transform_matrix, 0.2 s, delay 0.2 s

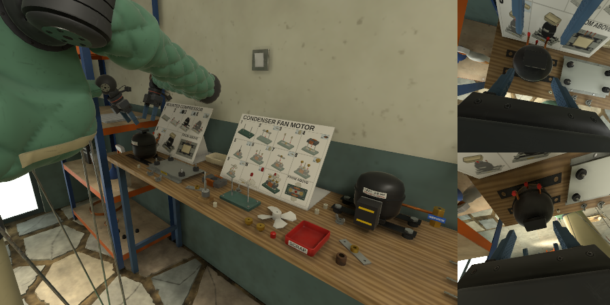R 732 306 214, -36 9 -93, -24 -97 0, 76. L 643 328 209, 47 -12 -87, -25 -97 0, 76. Base. Camera -228 -720 459, 83 47 -31, 49 -87 0
right matrix: 0.901 -0.239 -0.361 0.732 -0.223 -0.971 0.087 0.306 -0.371 0.002 -0.929 0.214; gripper: 0.076
left matrix: 0.847 -0.246 0.471 0.643 -0.216 -0.969 -0.118 0.328 0.485 -0.002 -0.874 0.209; gripper: 0.076
base: 0.000 0.000 0.000

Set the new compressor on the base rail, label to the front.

right matrix: 0.901 -0.239 -0.361 0.727 -0.223 -0.971 0.087 0.307 -0.371 0.002 -0.928 0.202
left matrix: 0.848 -0.242 0.471 0.648 -0.213 -0.970 -0.116 0.326 0.485 -0.001 -0.874 0.199
